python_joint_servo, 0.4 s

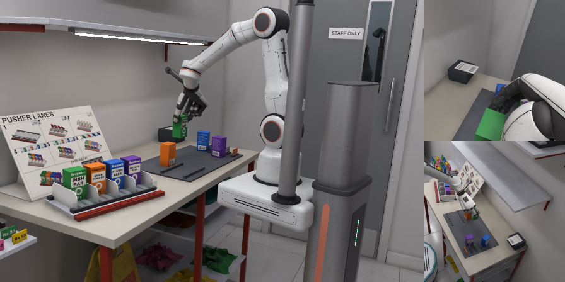R joints 4 7 115 -65 45 110, 656 -137 204, 40 7 -91, 18 -98 0, 53, tips 21 28 176, 34 102 178, 9 102 178, -14 58 81, -31 59 73. Torso joints 541. Base. Camera -583 1188 513, 61 -76 -22, -77 -63 5
arm.servo_j([0.064, 0.117, 2.012, -1.141, 0.785, 1.921])
arm.gripper.move(0.053)
arm.move_thumb(0.021, 0.028, 0.176)
arm.move_index(0.034, 0.102, 0.178)
arm.move_middle(0.009, 0.102, 0.178)
arm.move_ring(-0.014, 0.058, 0.081)
arm.move_little(-0.031, 0.059, 0.073)
torso.move(0.541)
base.move(0.000, 0.000, 0.000)

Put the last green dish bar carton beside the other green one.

arm.servo_j([-0.225, 0.019, 2.055, -1.183, 1.083, 2.007])
arm.gripper.move(0.039)
arm.move_thumb(0.022, 0.037, 0.175)
arm.move_index(0.033, 0.098, 0.177)
arm.move_middle(0.009, 0.097, 0.176)
arm.move_ring(-0.014, 0.061, 0.079)
arm.move_little(-0.030, 0.059, 0.072)
